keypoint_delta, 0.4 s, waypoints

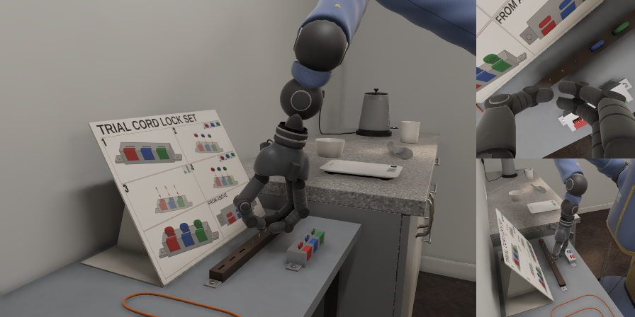R 56 282 762, -22 97 10, 91 17 38, 5, tips 0 -15 159, 15 13 160, -15 12 160. Camera 334, 0 18 98, 100 -1 0

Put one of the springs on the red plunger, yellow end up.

R482527503493498493499500502t500500500i500500500m500500500
